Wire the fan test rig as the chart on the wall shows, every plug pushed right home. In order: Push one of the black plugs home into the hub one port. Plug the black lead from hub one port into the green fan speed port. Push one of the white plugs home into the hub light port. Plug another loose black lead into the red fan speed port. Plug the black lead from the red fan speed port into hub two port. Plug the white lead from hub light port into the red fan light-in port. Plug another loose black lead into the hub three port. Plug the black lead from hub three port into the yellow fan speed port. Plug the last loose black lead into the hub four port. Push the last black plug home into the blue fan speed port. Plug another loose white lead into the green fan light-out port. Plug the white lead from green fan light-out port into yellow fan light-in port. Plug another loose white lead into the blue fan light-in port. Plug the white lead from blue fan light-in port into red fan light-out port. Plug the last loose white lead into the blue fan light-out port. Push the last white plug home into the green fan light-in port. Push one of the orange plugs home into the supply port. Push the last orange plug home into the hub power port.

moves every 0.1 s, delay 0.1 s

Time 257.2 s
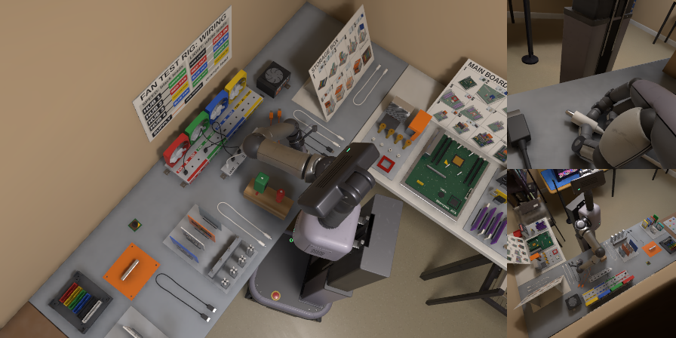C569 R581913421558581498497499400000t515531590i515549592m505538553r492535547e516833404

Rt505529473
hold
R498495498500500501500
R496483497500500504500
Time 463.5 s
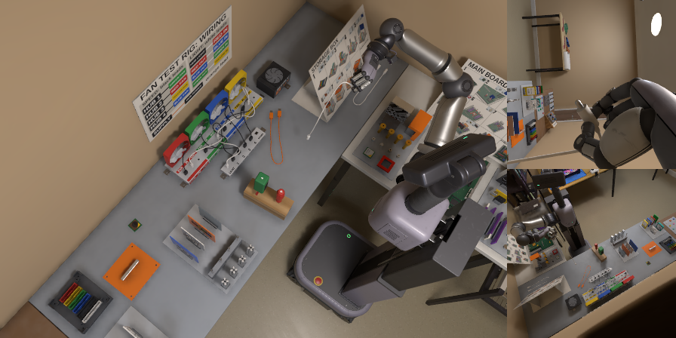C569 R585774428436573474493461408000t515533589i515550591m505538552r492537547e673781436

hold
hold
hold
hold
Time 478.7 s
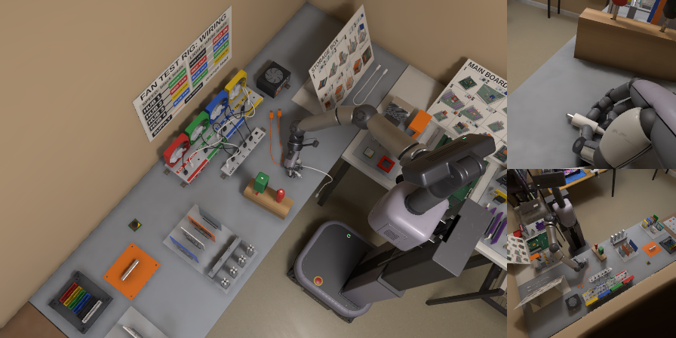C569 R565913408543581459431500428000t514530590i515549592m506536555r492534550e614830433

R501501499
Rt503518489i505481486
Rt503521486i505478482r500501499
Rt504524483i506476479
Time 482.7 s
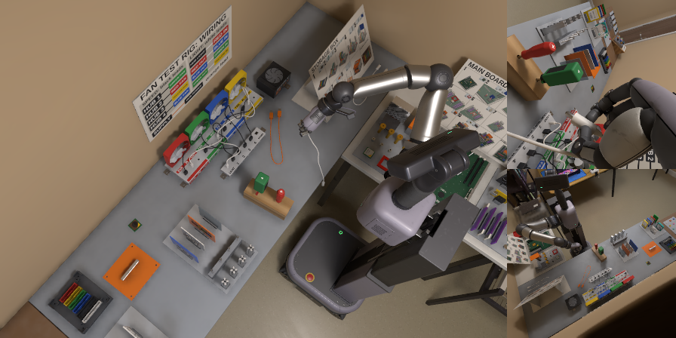C569 R554829420471594519438497422001t514529591i516547592m506538552r492536546e654775439

B550513500
B540511500
B526507500
B511503500
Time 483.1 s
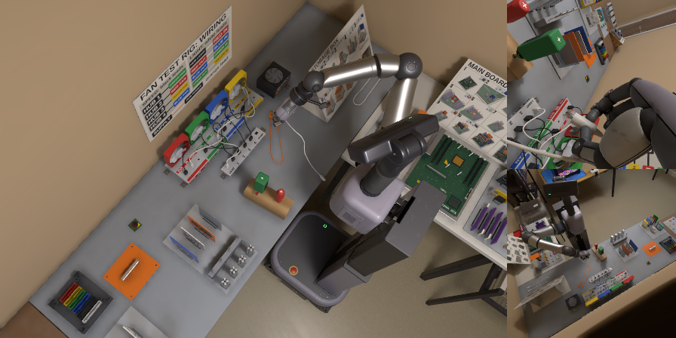C569 R534830429471594519438497422001t514529591i516547592m506538552r492536546e634775447

hold
hold
hold
hold
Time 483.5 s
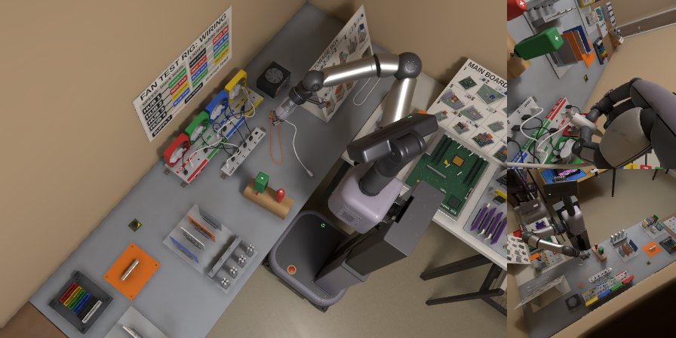C569 R535829428471594519438496422001t514529591i516547592m506538552r492536546e632775449

hold
hold
hold
hold
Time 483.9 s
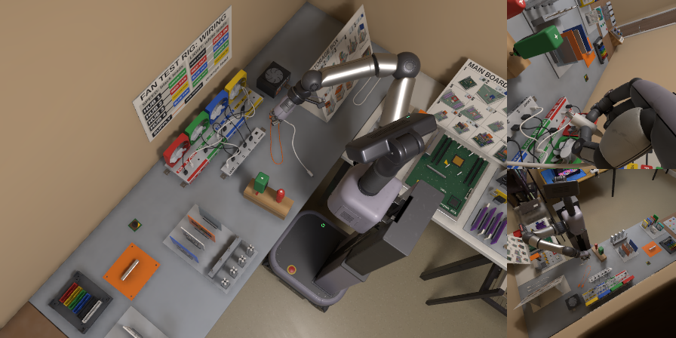C569 R534829429471594519438497422001t514529591i516547592m506538552r492536546e631775449

hold
hold
hold
Rt504517490
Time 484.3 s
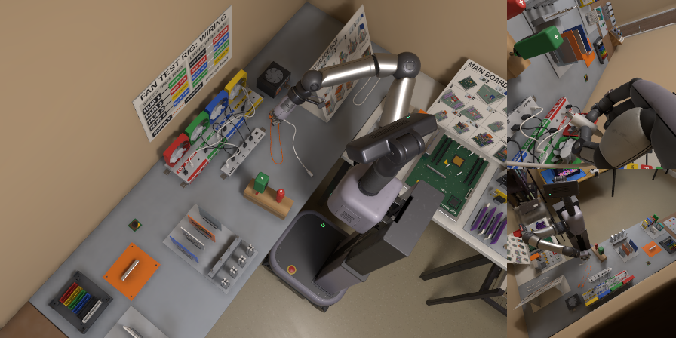C569 R534829429471594519438497422001t514529591i516547592m506538552r492536546e631775449

hold
R498500500
R492504505502499503500
R484509511504498506500
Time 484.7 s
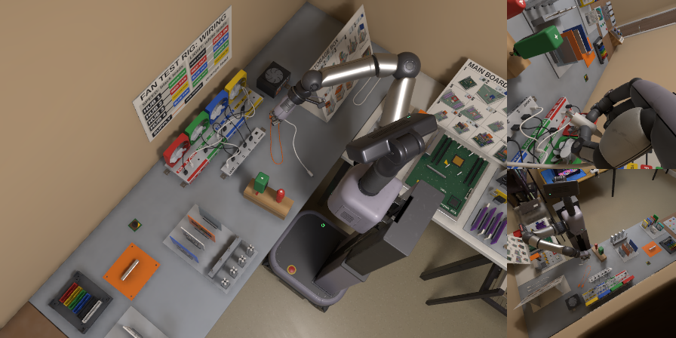C569 R534829429471594519438497422001t515529591i516547592m506538552r492536546e631775449

R473517520506496510500
R464522527508495513500
R456527533510494516500
R452530537511494518500i504484488
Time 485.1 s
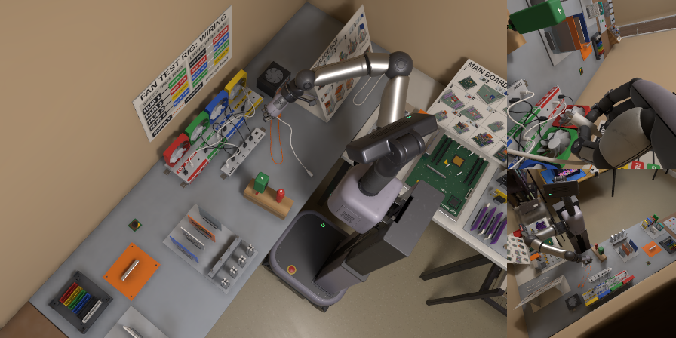C569 R524835436460588524442496419001t515529591i516547592m506538552r492536546e626778451

R450533538511494519500t503521486i504481485
R451537538510494519500t504524483i506479482
R454544535510494518500t504527480i506477479
R459551531509494517500t505529476i507475475
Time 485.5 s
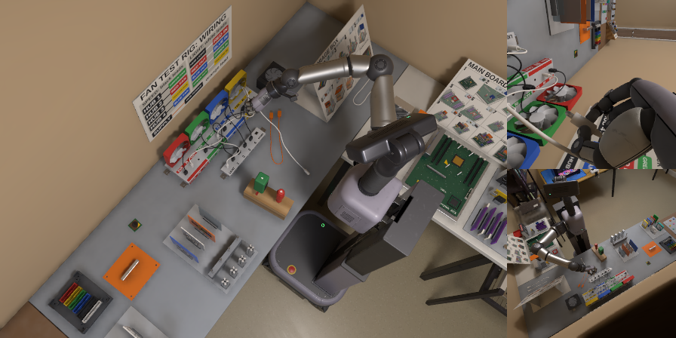C569 R508845450441575530450495414000t515529591i516546591m506538552r492536546e616790457

R465558526508495516500t506531473i508474473
R470563522506496515500t506531471i508473471
R476568518505497512500
R482569514504498510500
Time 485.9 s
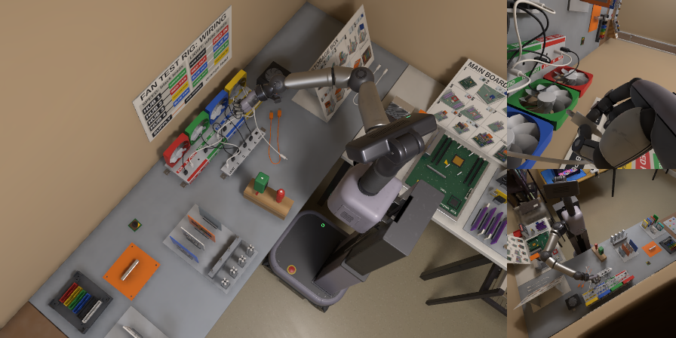C569 R496864459427561532456495410000t515530591i515547592m506538552r492536546e608813460

R489565508503499507500
R494556504
R497543501
R499530499t505528474i508472472
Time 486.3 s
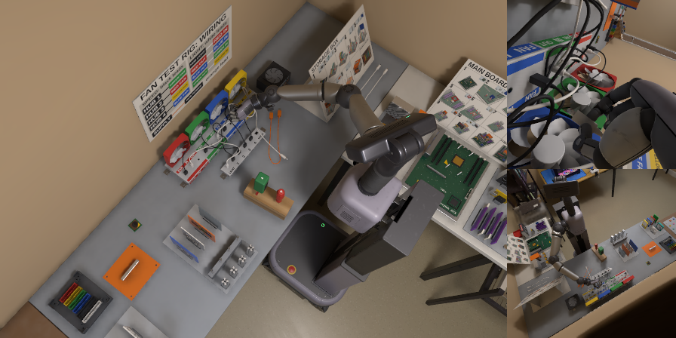C569 R492885463423554533458495410000t515531591i515548592m506538552r492536546e602834456

R500517499t504525478i507474476m500501499r500501499
Rt503522482i506476480m500501498
R500502499t502521485i505478485
Rt502517489i504481489
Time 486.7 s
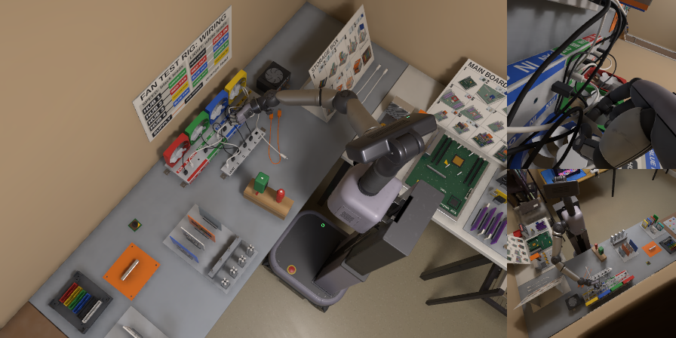C569 R492891463423554533458495410000t515531591i515548592m506538551r492537546e601840453

Rm500500501
hold
Rt502519487i504481487r500500501
hold
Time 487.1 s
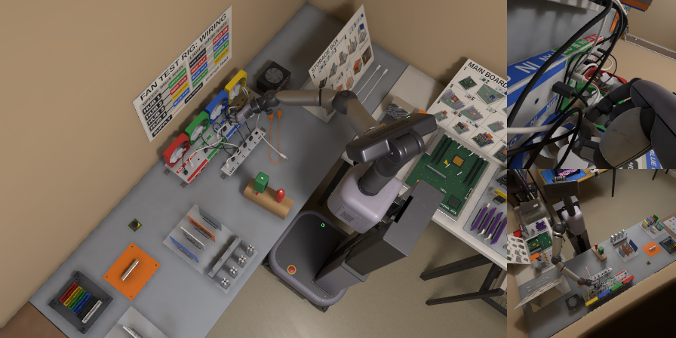C569 R492892463423554533457495410001t515529592i515546592m506538551r492537546e601840453

R500498498
hold
hold
hold
hold
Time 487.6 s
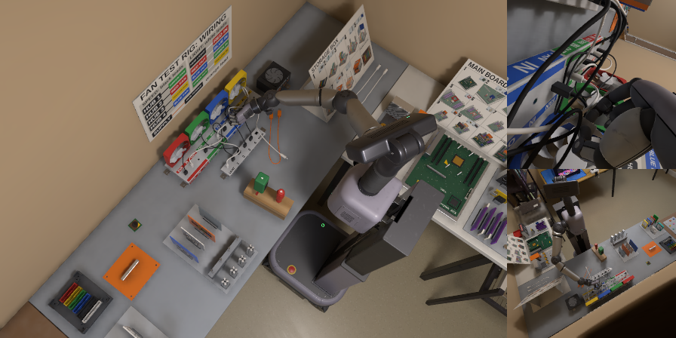C569 R491891463423554533457495410001t514529592i516546593m506539552r492537546e601840453

hold
R500503499
R499508499501499500500
R498513499
R497514499502500501500
R498513499
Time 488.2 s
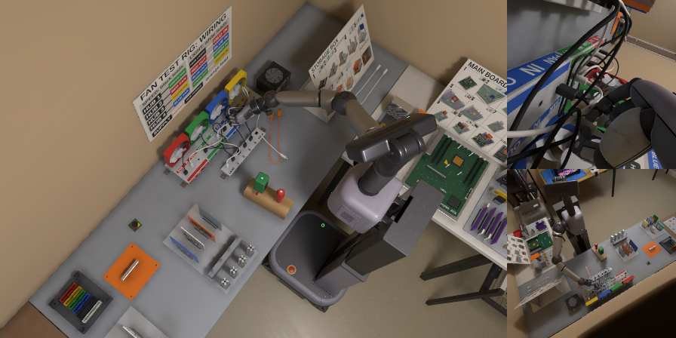C569 R491894463422554533458495409001t514529592i516547593m506539552r492537546e600841452

R499511499
hold
hold
hold
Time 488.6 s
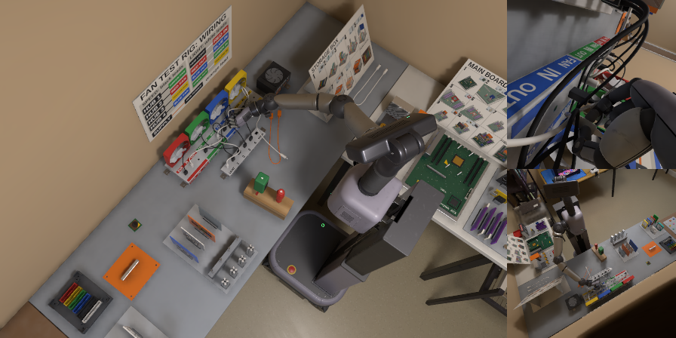C569 R491898463422553534458496409001t514529592i516547593m506539552r492537546e598844451

hold
hold
R502502497503500507500
R505505497505500513500
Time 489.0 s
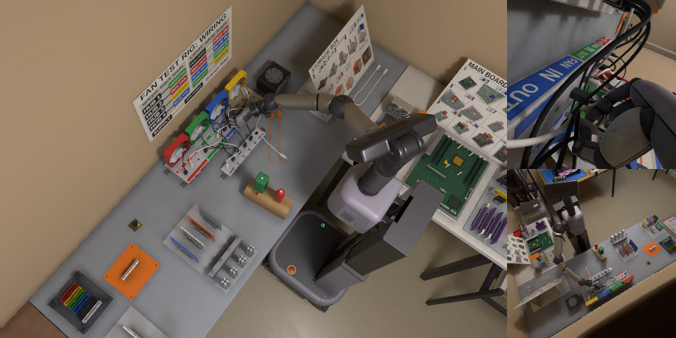C569 R491898463422552534458496409001t514529592i516547593m506539552r492537546e598844451

R506507498505500512500
R504506500
R501504499501500503500
R499503499
